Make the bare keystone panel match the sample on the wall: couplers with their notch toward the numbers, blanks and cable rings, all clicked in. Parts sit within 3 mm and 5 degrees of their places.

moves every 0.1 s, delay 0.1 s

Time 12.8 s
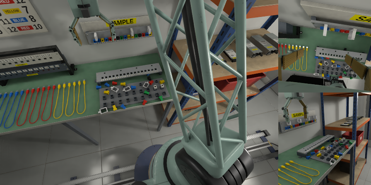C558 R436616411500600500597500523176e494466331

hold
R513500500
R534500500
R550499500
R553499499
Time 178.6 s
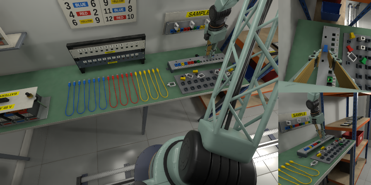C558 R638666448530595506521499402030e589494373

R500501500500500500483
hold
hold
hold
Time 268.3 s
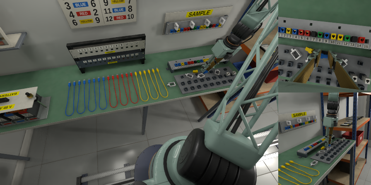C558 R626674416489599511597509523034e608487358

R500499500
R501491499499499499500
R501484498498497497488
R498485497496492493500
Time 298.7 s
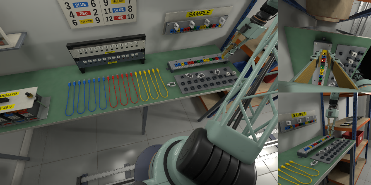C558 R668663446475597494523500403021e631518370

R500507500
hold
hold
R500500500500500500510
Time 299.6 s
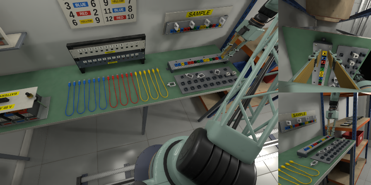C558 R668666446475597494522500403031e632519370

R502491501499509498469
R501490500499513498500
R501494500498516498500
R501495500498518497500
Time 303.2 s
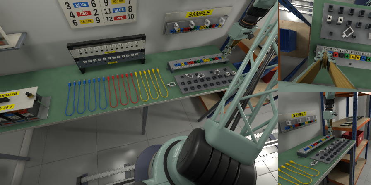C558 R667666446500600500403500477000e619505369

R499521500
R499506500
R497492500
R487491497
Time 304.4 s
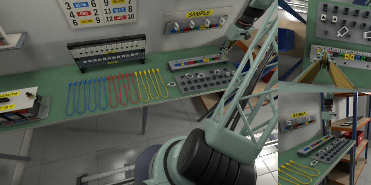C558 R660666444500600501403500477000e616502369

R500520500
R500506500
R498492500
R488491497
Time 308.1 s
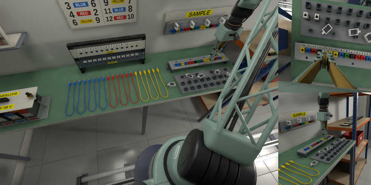C558 R641665439500600500403500478000e605494367

R500518500
R500522500
hold
R500519500
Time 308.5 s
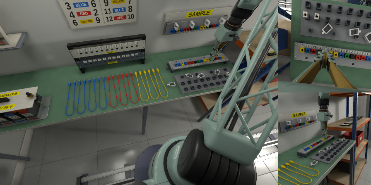C558 R641666440500600500403500477000e605495368

R500504500
R498491499
R487490497
R478497495
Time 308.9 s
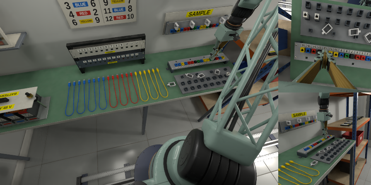C558 R640664439500600500403500477000e604494366

R483508497
R494511499
R500511500
R500514500
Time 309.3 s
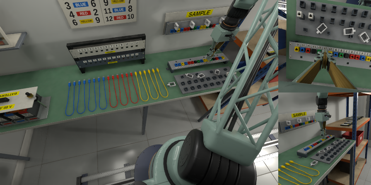C558 R634665438500600500403500477000e601492367

R500518500
R500521500
R500521500
R500518500
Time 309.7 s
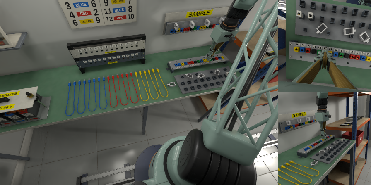C558 R634666438500600500403500477000e602493368

R500504500
R498491500
R488490497
R479497495
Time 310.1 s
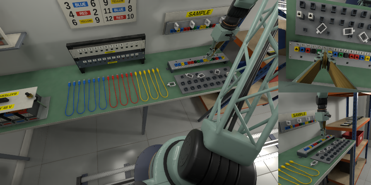C558 R633663437500600500403500477000e601492366

R483508497
R494511499
R500511499
R500514500
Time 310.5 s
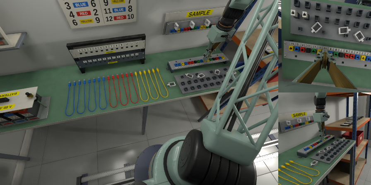C558 R628665436500600500403500477000e597490367

R500518500
R500520500
R500521500
R500518500
R501502501
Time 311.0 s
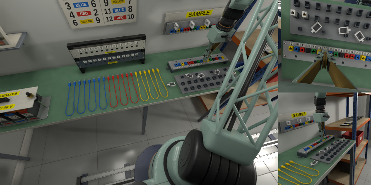C558 R628666437500600500403500477000e598491368

hold
R500502501
hold
hold
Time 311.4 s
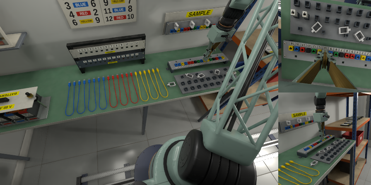C558 R628665437500600500403500477000e598491367

R500495500
R500490500
R500491500
hold
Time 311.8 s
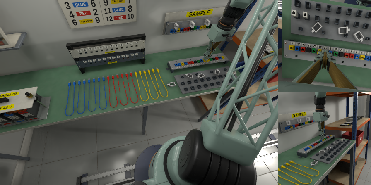C558 R628663437500600500403500477000e597489366

hold
R500499500
hold
hold
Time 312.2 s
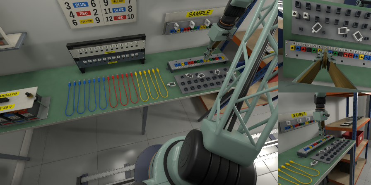C558 R628663437500600500403500477000e597489365

R488503496
R477506493
R481508494500500499500
R494509498
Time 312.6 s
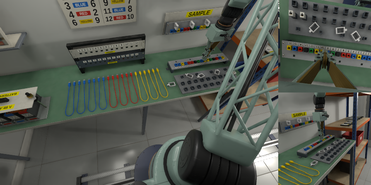C558 R623664435500600500403500478000e595488366

R501512500
R501515501
R501518501
R501521501
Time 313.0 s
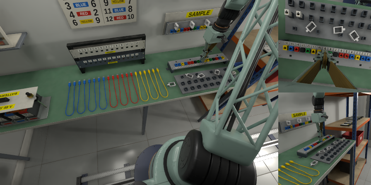C558 R621665435500600500403500478000e594489367

R501521501
R501519501
R501505501
R499491500
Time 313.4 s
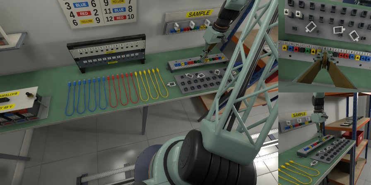C558 R621666435500600500403500477000e594489367

R489491498
R479498495
R483508497
R493510498
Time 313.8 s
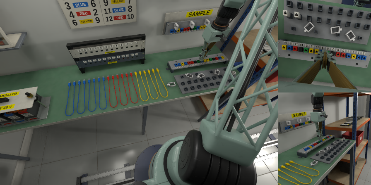C558 R617664434500600500403500478000e591486365

R500511500
R501514501
R501517501
R501520501
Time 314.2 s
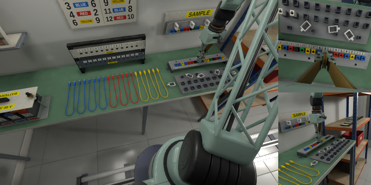C558 R615666433500600500403500477000e590487367

R501521501
R501518501
R501502502
hold
R500502501
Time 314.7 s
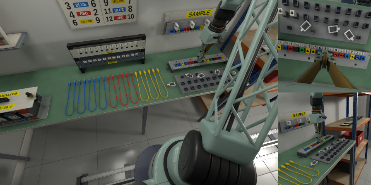C558 R615665433500600500403500478000e590487366

hold
hold
R500496500
R500490500
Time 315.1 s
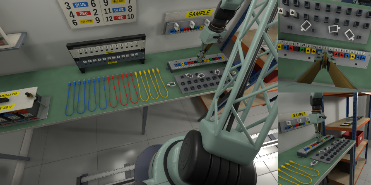C558 R615665433500600500403500477000e590487366

R500490499
hold
hold
hold
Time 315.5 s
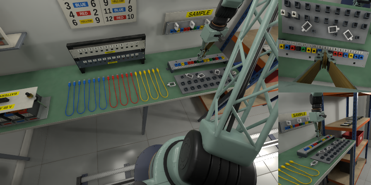C558 R615663433500600500403500477000e589485364

R488502497
R478506495
R482508496
R494510498
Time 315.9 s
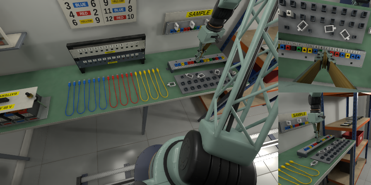C558 R609664432500600500403500478000e587485365

R500511500
R500514500
R501517500
R501520500
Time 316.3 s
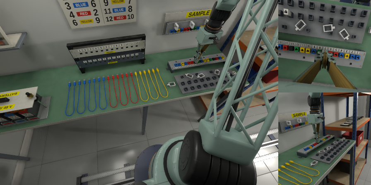C558 R608666432500600500403500477000e586486367

R501521500
R500518500
R500505500
R499491499
R488491497
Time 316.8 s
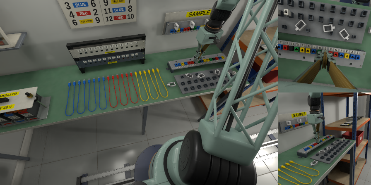C558 R608665432500600500403500478000e586485366

R478498495
R483508497
R494510499
R500510500
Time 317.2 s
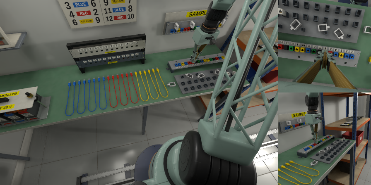C558 R602665430501600500403501478000e582483365

R501514500
R501518500
R501520500
R501521500
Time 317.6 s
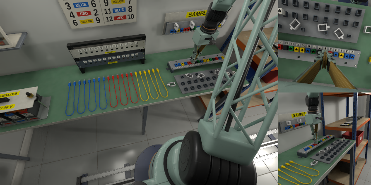C558 R602666431500600500403500477000e582484367

R501518500
R501504500
R499491500
R488491497
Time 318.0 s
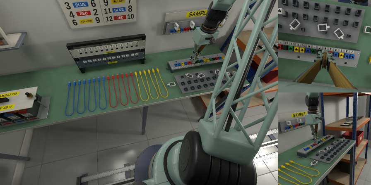C558 R602665430500600500403500477000e582484365

R478498495
R482508497
R494510499
R501511500
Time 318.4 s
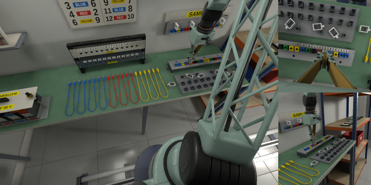C558 R595665429501600500403501478000e578482365

R501515500
R501518500
R501521500
R501521500
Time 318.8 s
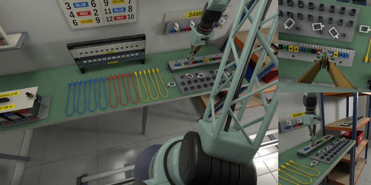C558 R595666429500600500403500477000e579483366

R501518500
R501504500
R499491500
R489491497
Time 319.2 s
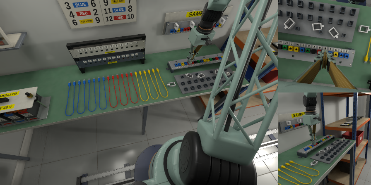C558 R595665429500600500403500477000e578483365

R479498495
R483508497
R493510499
R500510500
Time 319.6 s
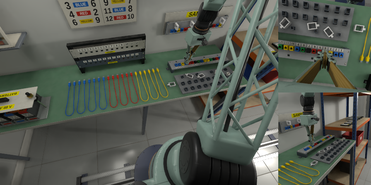C558 R589665427501600500403501478000e574481365

R501514500
R501518500
R501520500
hold
